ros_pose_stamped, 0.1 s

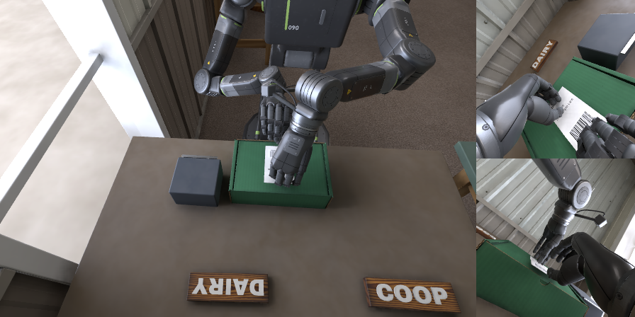R 564 -46 109, 86 8 -50, 49 11 86, 20, tips 15 29 124, 21 64 125, 4 64 125, -12 65 122, -27 66 109. L 658 -36 91, -9 -1 -100, -94 33 8, 10, tips 15 -34 124, 21 -60 125, 4 -59 125, -13 -60 122, -28 -62 109. Base. Camera 1001 -58 649, -55 -14 -83, -17 98 -5
right_pose: {position: {x: 0.5641, y: -0.0465, z: 0.1088}, orientation: {x: 0.562, y: 0.659, z: 0.357, w: 0.349}}
right_gripper: {position: 0.0198}
right_thumb: {thumb_x: 0.0147, thumb_y: 0.0291, thumb_z: 0.1242}
right_index: {index_x: 0.0212, index_y: 0.0641, index_z: 0.1250}
right_middle: {middle_x: 0.0036, middle_y: 0.0639, middle_z: 0.1250}
right_ring: {ring_x: -0.0123, ring_y: 0.0649, ring_z: 0.1215}
right_little: {little_x: -0.0271, little_y: 0.0663, little_z: 0.1091}
left_pose: {position: {x: 0.6578, y: -0.0359, z: 0.0905}, orientation: {x: 0.578, y: -0.814, z: -0.022, w: 0.042}}
left_gripper: {position: 0.0101}
left_thumb: {thumb_x: 0.0152, thumb_y: -0.0343, thumb_z: 0.1239}
left_index: {index_x: 0.0209, index_y: -0.0596, index_z: 0.1253}
left_middle: {middle_x: 0.0044, middle_y: -0.0591, middle_z: 0.1250}
left_ring: {ring_x: -0.0125, ring_y: -0.0601, ring_z: 0.1219}
left_little: {little_x: -0.0277, little_y: -0.0621, little_z: 0.1094}
base: {forward: 0.0000, left: 0.0000, turn_left: 0.000}

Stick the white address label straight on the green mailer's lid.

right_pose: {position: {x: 0.5614, y: -0.0470, z: 0.1086}, orientation: {x: 0.562, y: 0.659, z: 0.357, w: 0.349}}
right_thumb: {thumb_x: 0.0151, thumb_y: 0.0296, thumb_z: 0.1242}
right_middle: {middle_x: 0.0036, middle_y: 0.0640, middle_z: 0.1251}
right_ring: {ring_x: -0.0123, ring_y: 0.0650, ring_z: 0.1215}
left_pose: {position: {x: 0.6577, y: -0.0354, z: 0.0856}, orientation: {x: 0.578, y: -0.814, z: -0.025, w: 0.045}}
left_gripper: {position: 0.0139}
left_thumb: {thumb_x: 0.0153, thumb_y: -0.0342, thumb_z: 0.1239}
left_index: {index_x: 0.0210, index_y: -0.0628, index_z: 0.1262}
left_middle: {middle_x: 0.0044, middle_y: -0.0641, middle_z: 0.1280}
left_ring: {ring_x: -0.0126, ring_y: -0.0600, ring_z: 0.1219}
left_little: {little_x: -0.0278, little_y: -0.0621, little_z: 0.1094}
base: {forward: 0.0001, left: 0.0000, turn_left: 0.000}
